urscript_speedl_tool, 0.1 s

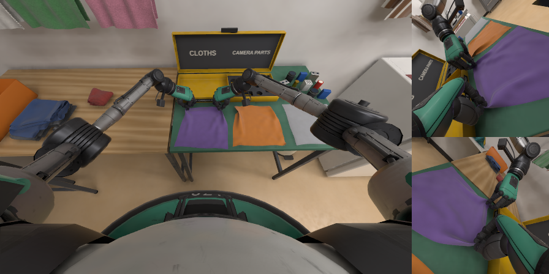R 73 540 486, 0 99 13, -100 -1 8, 0, tips 14 37 125, 21 48 125, 4 48 125, -13 47 122, -27 49 109. L -95 539 488, 0 99 14, -99 2 -11, 0, tips 11 -42 121, 22 -47 125, 4 -56 123, -13 -47 122, -28 -49 109. Base. Head 0 57. Camera 567, 0 87 50, 100 0 0

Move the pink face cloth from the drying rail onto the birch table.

speedl(in_tool([-0.019, 0.002, 0.015, 0.00, 0.00, 0.00]), a=5) # right
rq_move(255) # right
set_thumb([0.000, 0.000, 0.000]) # right
set_index([0.000, 0.000, 0.000]) # right
set_middle([0.000, 0.000, 0.000]) # right
set_ring([0.000, 0.000, 0.000]) # right
set_little([0.000, 0.000, 0.000]) # right
speedl(in_tool([-0.018, 0.000, 0.019, 0.00, 0.00, 0.00]), a=5) # left
rq_move(255) # left
set_thumb([0.000, 0.000, 0.000]) # left
set_index([0.000, 0.000, 0.000]) # left
set_middle([0.000, 0.000, 0.000]) # left
set_ring([0.000, 0.000, 0.000]) # left
set_little([0.000, 0.000, 0.000]) # left
set_base([0.000, 0.000, 0.00])
set_head([0.00, 0.00])
